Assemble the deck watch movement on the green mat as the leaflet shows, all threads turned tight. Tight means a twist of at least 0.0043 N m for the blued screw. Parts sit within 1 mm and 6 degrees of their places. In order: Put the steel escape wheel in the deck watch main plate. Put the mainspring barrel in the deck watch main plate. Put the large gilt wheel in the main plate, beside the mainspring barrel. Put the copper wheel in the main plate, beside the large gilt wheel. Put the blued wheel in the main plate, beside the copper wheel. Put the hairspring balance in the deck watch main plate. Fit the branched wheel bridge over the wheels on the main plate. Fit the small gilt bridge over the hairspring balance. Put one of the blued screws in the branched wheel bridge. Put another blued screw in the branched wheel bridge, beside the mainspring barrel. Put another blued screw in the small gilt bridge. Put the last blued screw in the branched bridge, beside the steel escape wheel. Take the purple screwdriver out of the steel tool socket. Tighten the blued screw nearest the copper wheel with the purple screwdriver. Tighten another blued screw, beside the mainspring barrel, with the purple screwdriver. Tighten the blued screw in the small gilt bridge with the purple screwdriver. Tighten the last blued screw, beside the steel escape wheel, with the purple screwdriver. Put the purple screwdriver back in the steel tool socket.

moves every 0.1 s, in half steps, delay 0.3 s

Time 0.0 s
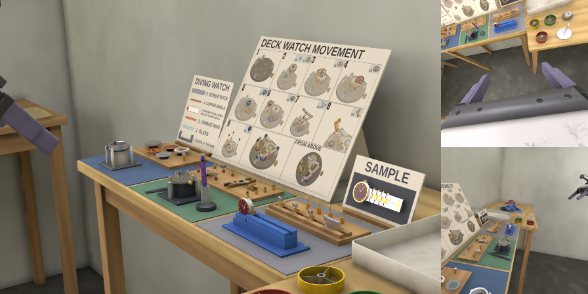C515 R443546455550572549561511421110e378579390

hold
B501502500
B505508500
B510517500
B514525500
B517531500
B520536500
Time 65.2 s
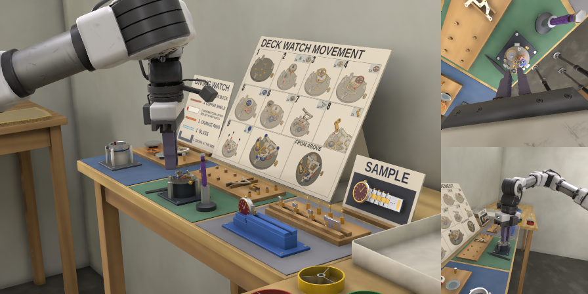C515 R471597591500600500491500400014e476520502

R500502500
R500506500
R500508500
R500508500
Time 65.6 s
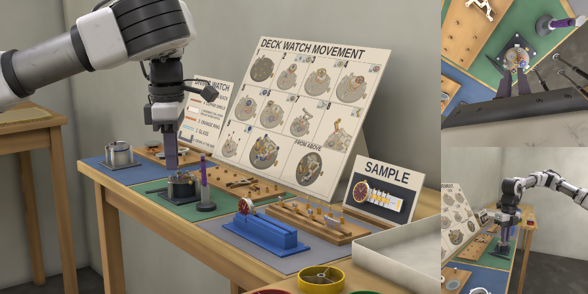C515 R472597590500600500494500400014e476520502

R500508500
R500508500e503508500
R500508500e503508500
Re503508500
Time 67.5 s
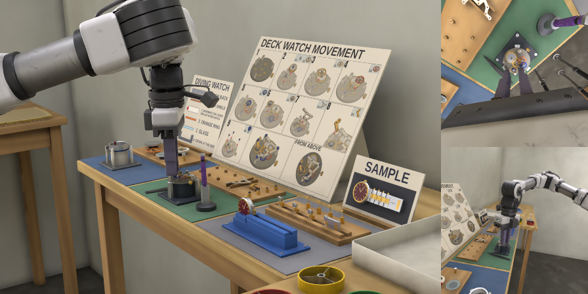C515 R471599591500600500494500400018e476522502

R571492515
R590500517500498500500
R598508518
R596514519
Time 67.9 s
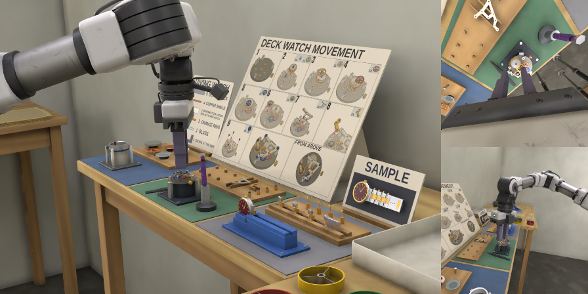C515 R481596592500600500494500400041e477523503

R584522517
R567530513
R545532509502498499500
R525530505
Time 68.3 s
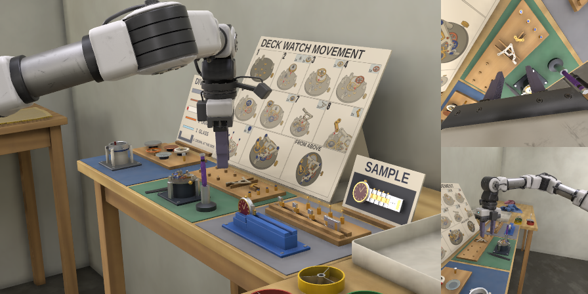C515 R501599596499600500494500400047e479528509

hold
R501506502
R500500500
hold
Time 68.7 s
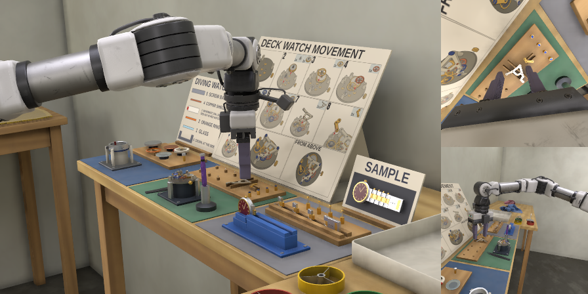C515 R507605597500600500495500400047e480532512

hold
R498502501
R497504503500498500500
R497506503
R498506501
R500508500
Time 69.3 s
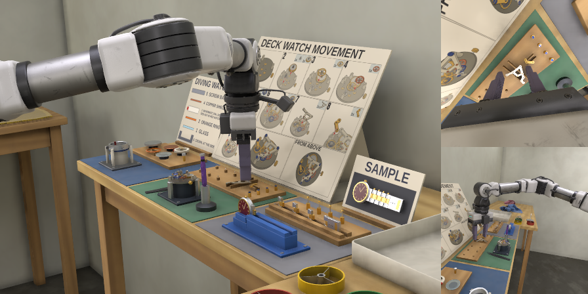C515 R507606598500600501495501400047e480532512

R500508500
R501508502
R500506500
hold
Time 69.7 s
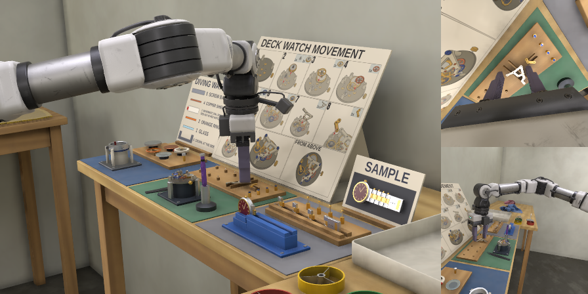C515 R506607598500600501496501400047e480533512

hold
R500500500500500500487
hold
hold
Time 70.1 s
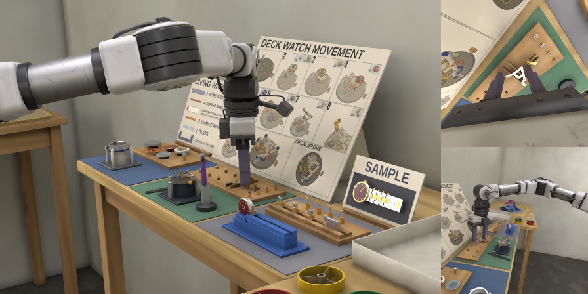C515 R506608598500600501496501400047e480533512

hold
hold
hold
hold
R500500500500500500492
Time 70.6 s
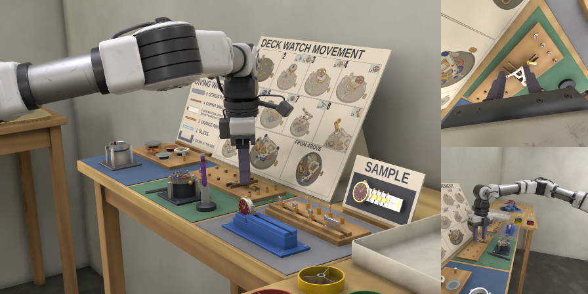C515 R506608598500600501496501400038e480533512

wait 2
R500492500
R499480498
R492468497
R482462495
R458462489
R435466480
R422476475
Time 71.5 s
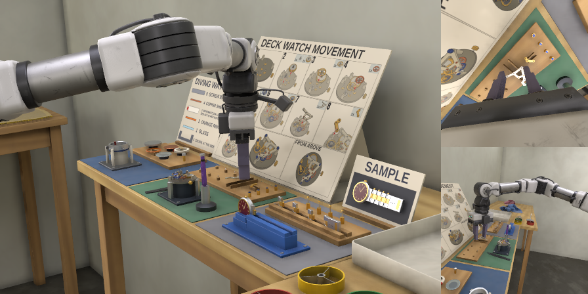C515 R505603597500600501496501400038e479530511

R421486473498498501500
R429496477
R442502482
R458508489
